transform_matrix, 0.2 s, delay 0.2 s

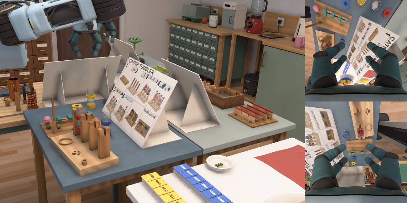R 331 -58 369, 0 1 -100, -100 4 0, 45, tips 18 -31 131, 19 30 131, -19 31 131, -19 -30 131. L 474 151 367, 5 -10 -99, 92 39 1, 49, tips 19 32 131, 19 -33 131, -19 -32 131, -19 33 131. Base. Camera -17 -1268 661, 43 83 -36, 89 -45 4
right matrix: -0.037 -0.999 0.003 0.331 -0.999 0.037 0.007 -0.058 -0.007 -0.003 -1.000 0.369; gripper: 0.045; thumb: 0.018 -0.031 0.131; index: 0.019 0.030 0.131; middle: -0.019 0.031 0.131; ring: -0.019 -0.030 0.131
left matrix: -0.389 0.920 0.048 0.474 0.915 0.392 -0.099 0.151 -0.110 0.006 -0.994 0.367; gripper: 0.049; thumb: 0.019 0.032 0.131; index: 0.019 -0.033 0.131; middle: -0.019 -0.032 0.131; ring: -0.019 0.033 0.131
base: 0.000 0.000 0.000

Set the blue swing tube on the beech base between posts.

right matrix: -0.037 -0.999 0.004 0.331 -0.999 0.037 0.007 -0.059 -0.007 -0.004 -1.000 0.369; thumb: 0.018 -0.032 0.131
left matrix: -0.389 0.920 0.050 0.474 0.915 0.392 -0.097 0.150 -0.109 0.008 -0.994 0.368
base: 0.016 0.024 -0.212
